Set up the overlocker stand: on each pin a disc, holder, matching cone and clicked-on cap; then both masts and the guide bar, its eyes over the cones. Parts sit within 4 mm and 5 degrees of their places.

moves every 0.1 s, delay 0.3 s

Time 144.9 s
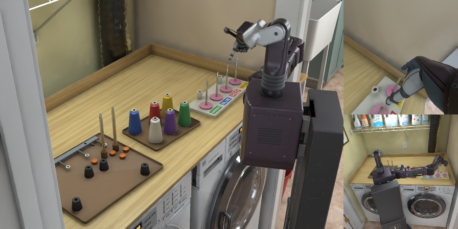C531 R566715739467593516537498593054t513494604i512583606m505536563r492534556l482533550e612674654

R464490452499478501500e510501493
R463492452499478500500e507502495
R460495451499479500500e503503498
R458498450499481500500
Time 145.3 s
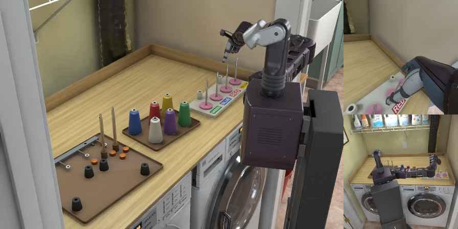C531 R555711723464593508514497599054t513494604i512583606m505536563r492533556l482533550e618673650

R457502450499483500500
R457505452499483500500
R457509453499483500500
R457512455499481500500
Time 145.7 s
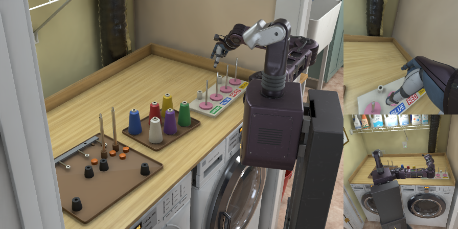C531 R539709703463593497486498599054t513494604i512583606m505536563r492533556l482533550e620673649

R457515457500480501500
R458517460500479500500e480505513
R460518461499479500500e476507514
R461519462499478500500
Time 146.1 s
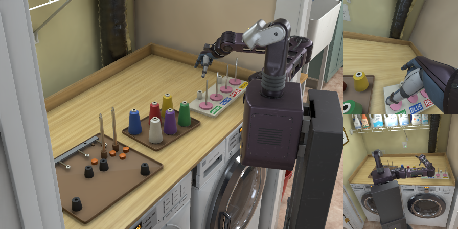C531 R524713685465593488463498593054t513494604i512583606m505536563r492533556l482533550e614673653

R462519461500478500500
R463519460500478500500
R463518457500479500500
R465517454499480500500
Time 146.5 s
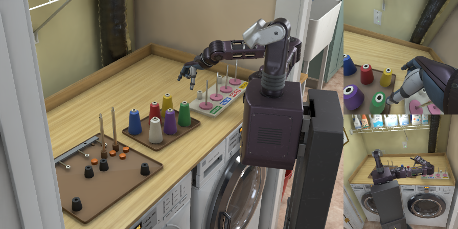C531 R509720671470593479439498579054t513494604i512583606m505536563r492533556l482533550e605675658

R466516450500481500500
R468514446500483500500
R470512444500483501500
R472510443499482501500
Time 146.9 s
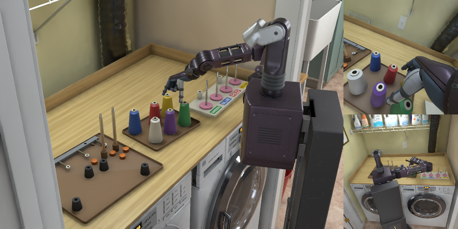C531 R497727654477593471420499560054t513494604i512583606m505536563r492533556l482533550e592677662

R476508444499480500500
R479506445500479500500
R482504447500479500500
R484503447500479500500
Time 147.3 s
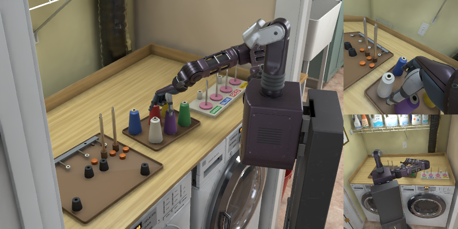C531 R486731633484593466408499540054t513494604i512583606m505536563r492533556l482533550e577680665

R486501448500479500500
R488501447500479500500e462505494
R489500447500479500500e461502492
R489500445500479500500e458502489
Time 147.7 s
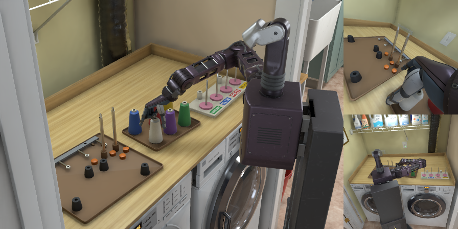C531 R480733614494593463401499513054t513494604i512583606m505536563r492533556l482533550e562683664

R490506448499479500500e460505487
R491517455499480500500
R494524468499483501500
R497527482500488501500
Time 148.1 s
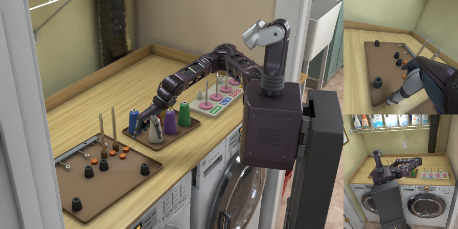C531 R477733594504593463401499486054t513494604i512583606m505536563r492533556l482533550e546685660

R499520492500493501500
R501511497
hold
R501500499
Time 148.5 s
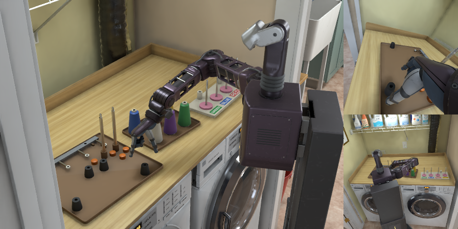C531 R475742585510593464405498468054t513494604i512583606m505536563r492533556l482533550e539689656

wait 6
Rt499506500i500498500
Rt499513500i500490500
Rt500512500
Rt500511500
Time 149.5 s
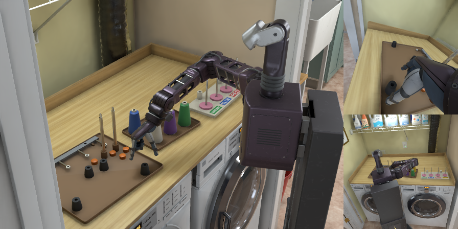C531 R475743585510593464405498468054t513494604i512583606m505536563r492533556l482533550e539689656

Rt500505500i500494499
Rt500504500i500498500
Ri500497500
Rt500503500i500498500
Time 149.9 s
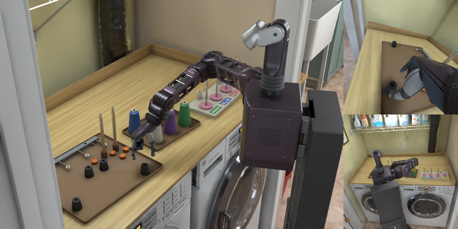C531 R475743585510593464405498468034t513508605i513573606m505536563r492533556l482533550e539689656

Rt500501500
Rt500504500i500497500
R501501499t500499500i500499500
R501507497501500499500
R502516496
R502522495501499499500
R502523495
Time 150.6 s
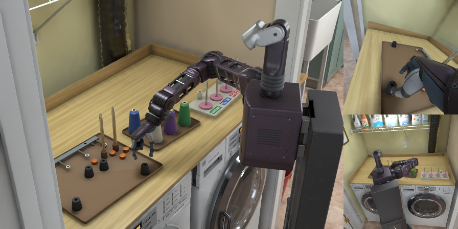C531 R475743585510593464405498468027t513512605i513567606m505536563r492533556l482533550e538690655

R502519495
R502515496
R501509497
hold
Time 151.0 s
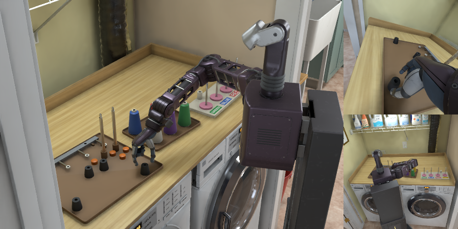C531 R476751584512593465406500467029t512511605i513568606m505536563r492533556l482533550e537694654

hold
hold
hold
hold
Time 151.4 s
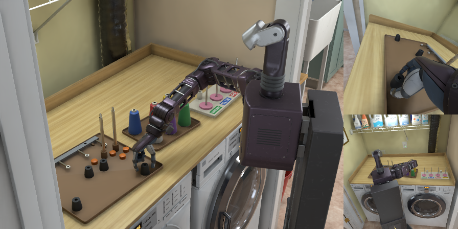C531 R476755583512593465406500467029t512511605i513568606m505536563r492533556l482533550e537695653

R501499499
R502499500
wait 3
Rt500505500i500495500
hold
Rt500505500i500495500
Rt500504500i500494500
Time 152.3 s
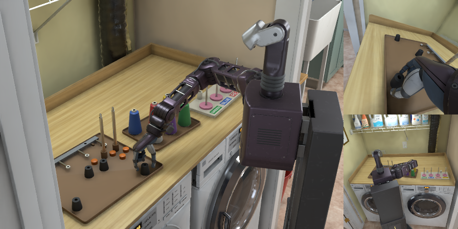C531 R476754584512593465406499467028t512511605i513567606m505536563r492533556l482533550e537695654

Rt500504500i500494500
Rt500504500i500494500
Rt500504500i500493500
Rt500505500i500493500
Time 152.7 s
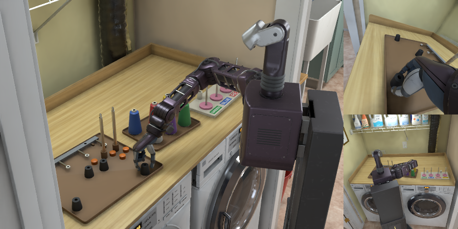C531 R476754584512593465406500467019t513517605i513560606m505536563r492533556l482533550e537695654

Rt500502499i500496499
Rt500508498i501492497m500500499r500500499l500500499
Rt501514496i502487495m500500497r500500497l500500498
Rt501517496i502485495
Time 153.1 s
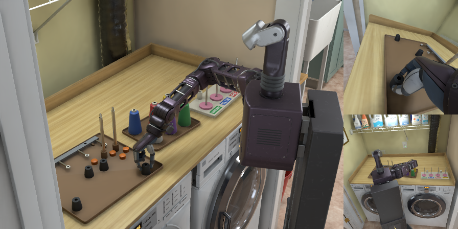C531 R476754584512593465406499467014t513519605i512555606m505536563r492533556l482533550e537695654

R501499498m500500497l501500498
R501494498m500500497r500500498l501500498
R501487499r500500498
R502479507500503500500m500500497r500500498l500500498
R504474516500505500500
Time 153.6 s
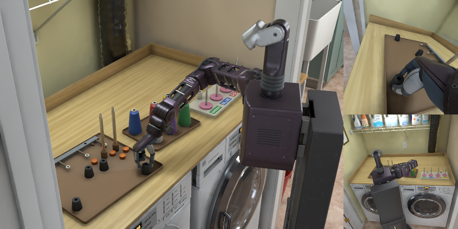C531 R476754584512593465406500467013t512520604i513554605m506537559r492533553l483533548e537695654

R507470529500510500500m500500497r500500498l500500498e526480515
R509468538500515500500
R510466543500519500500
R511467543500520500500t502516496m500501498r500501498l500501499
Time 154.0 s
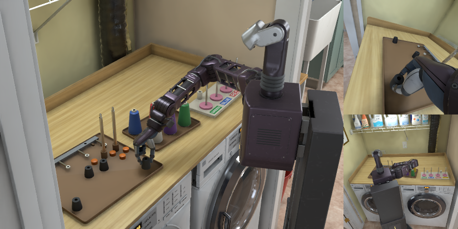C531 R477747587510593464404499471013t512520604i513554605m506537556r492533551l482533546e542690657

R511468543500520500500
R512470543500520500500
R515472546500520499500
R518475548500519499500
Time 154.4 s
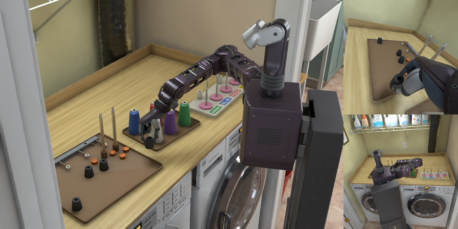C531 R480734604501593463400499495013t512520604i513554605m506537553r492534549l482533544e558684663

R522478551500519500500r499501499l500501499
R525481551501518500500
R527485549501518500500
R528489546500519500500
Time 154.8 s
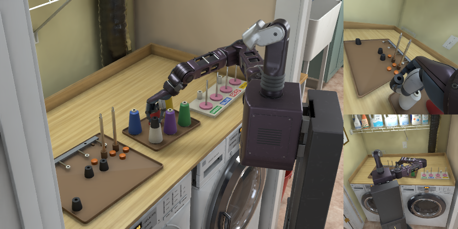C531 R485725619493593463402500517013t513520604i513554605m506538553r492534548l482534544e570680665

R528494544500520500500r500501500e542497492
R529497542500521500500e539500491
R532498543500521499500
R534497545500520500500
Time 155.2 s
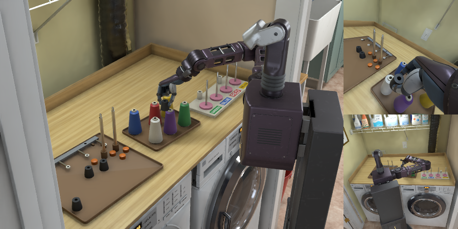C531 R495719641483593466410499544013t513520604i513554605m506538553r491535547l482535543e591677663

R536497546501518499500
R537496546501516500500
R538495545501517499500e530500484
R538494544500519500500e527502484
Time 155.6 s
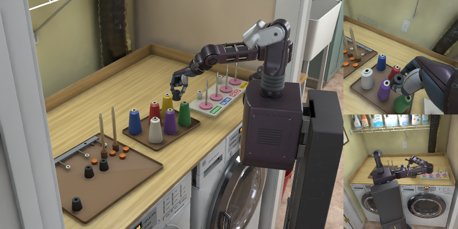C531 R507718658475592471425500566013t513520604i513554605m506538553r491536547l482535543e605677658

R537494541500520500500
R536494540500521500500
R534494538501519500500
R532495535500517499500
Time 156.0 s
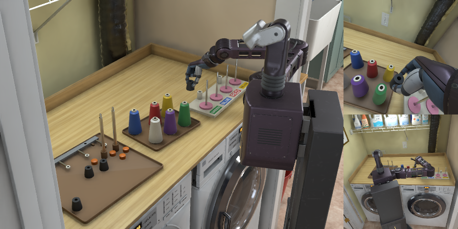C531 R520716673470593477439500579013t513520604i513554605m506538553r491536547l482535543e614677653

R524499527500513499500
R516502517500509500500
R507503508
R502501502501502500500e500504500
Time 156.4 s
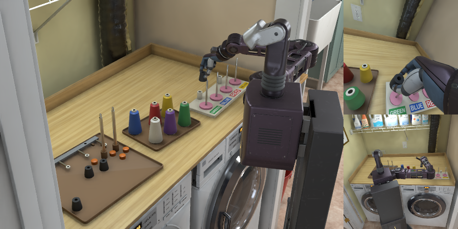C531 R534714690465593486462500593013t513520604i513554605m506538553r491536547l482535543e622675648

hold
hold
hold
hold
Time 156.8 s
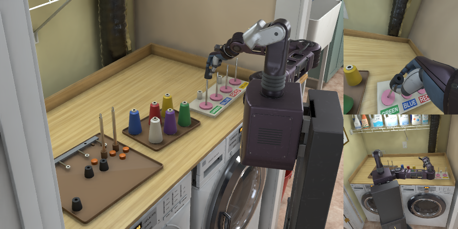C531 R537715693464593488468499595013t513520604i513554605m506538553r491536547l482535543e622676647

hold
R497500499
hold
hold
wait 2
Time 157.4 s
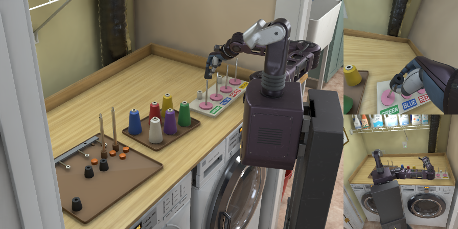C531 R537715693464593489468499595013t513520604i513554605m506538553r491536547l482535543e622676648

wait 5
R498504500
R498508500
R498508500
hold
hold
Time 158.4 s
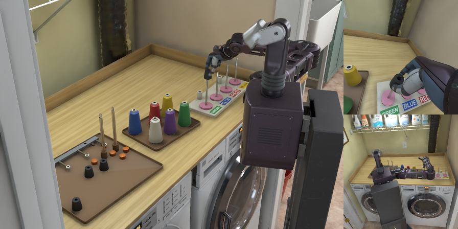C531 R537717694464593489468499595013t513520604i513554605m506538553r491536547l482535543e622676648

hold
R499500499
R499501499
R499505499
R499508499
R499512499
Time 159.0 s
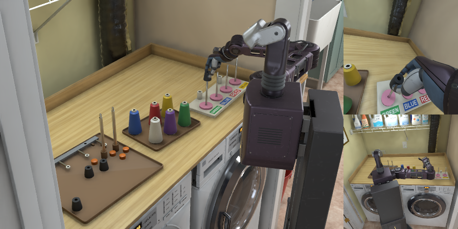C531 R537718694464593489468499595013t513520604i513554605m506538553r491536547l482535543e622677648

R499516499
R499522498
R499529498
R499534498
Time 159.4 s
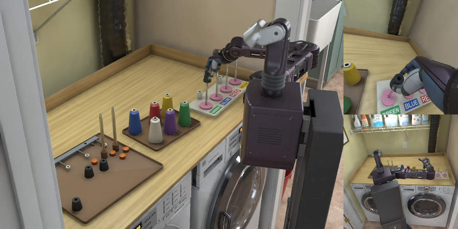C531 R537721694464593489468499595013t513521604i512555605m506538553r491536547l482535543e622677648

R499536498e495511503
R499536498e494511504
R499535498t501515496i503484495e494512504
R500530498e493511504
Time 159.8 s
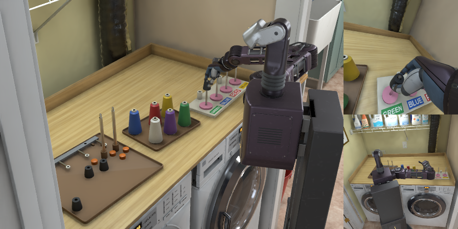C531 R536732694464593489468499595013t513521604i512555605m506538553r491536547l482535543e620679649

R499523498
R499517498
R499512498
R499507499
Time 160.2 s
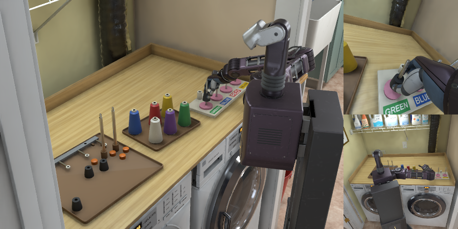C531 R537745694464593489468499595013t513521604i513555606m506538553r491536547l482535543e619684650

hold
hold
Rt501511497i501488496
Rt500504499i500496499
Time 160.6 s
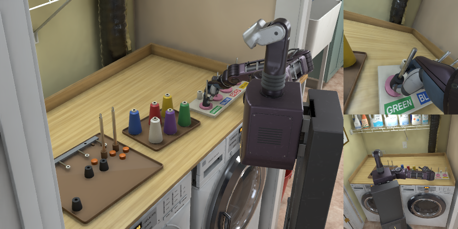C531 R536749694464593489468499595013t512521604i513555606m506538553r491536547l482535543e618685651

Rt500499500i500501500
Rt500497500i501503500
Rt500495500i501505500
Rt500488500i500513500m500499504r500500503l500500502
Rt500492500i499511500m500500505r500499503l500499503
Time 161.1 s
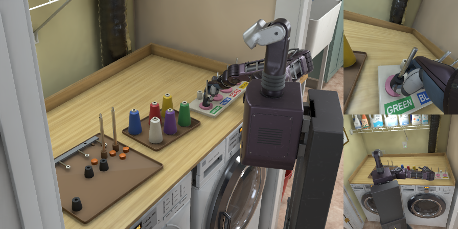C531 R536749694464593489468499595015t512520604i513557606m506538553r491536547l482535543e618685651

Ri499506499m500500505r500500504l501498505
Rm500500505r500499504l500499504
Ri500499500m500500504r500500503
R499498499m500500504
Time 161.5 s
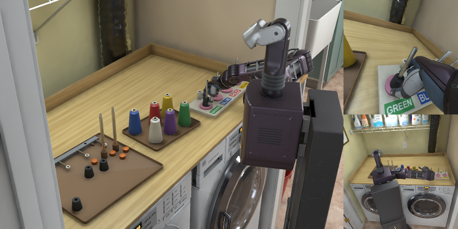C531 R536749694464593489468499595030t512510604i513569605m506537557r492535550l482534546e618685651

R499488499r500500502l500500501
R500476499
R500459498
R499449498r500499501l501500501e508485495
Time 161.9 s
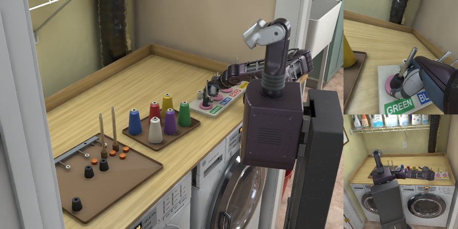C531 R536748694464593489468499595030t512510604i513568605m506537562r492535554l481533549e618684650

R498448498500499500500e507488496
R496457497500498500500
R487471490500496500500
R476484482500493500500
